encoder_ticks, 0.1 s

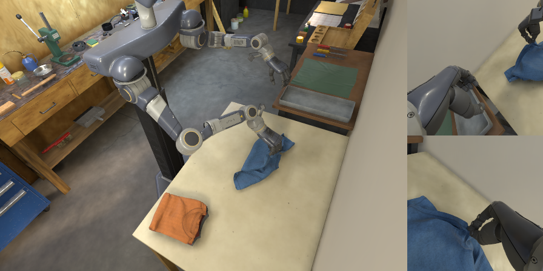R joints 4 58 -84 66 18 -66 74, 590 38 910, 9 0 -100, 100 -1 9, 0, tips 13 40 124, 21 47 125, 8 51 125, -12 47 121, -28 49 109. L joints 91 60 -83 104 70 -54 -11, 486 350 1043, 20 -6 -98, -93 29 -21, 42, tips 15 -18 124, 21 -75 125, 4 -76 125, -13 -76 122, -27 -78 109. Torso joints 679. Base. Camera 759 -703 1859, -40 53 -75, 85 51 -10
2098,2709,1089,2798,2250,1299,2894,0,13,40,124,21,47,125,8,51,125,-12,47,121,-28,49,109,3082,2735,1098,3236,2846,1432,1925,42,15,-18,124,21,-75,125,4,-76,125,-13,-76,122,-27,-78,109,679,0,0,2048

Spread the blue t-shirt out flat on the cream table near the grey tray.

2096,2708,1090,2792,2249,1304,2894,0,21,80,101,18,26,113,5,41,119,-12,47,122,-28,49,109,3082,2735,1098,3235,2846,1432,1925,42,15,-18,124,21,-75,125,4,-76,125,-13,-76,122,-27,-78,109,679,0,0,2048
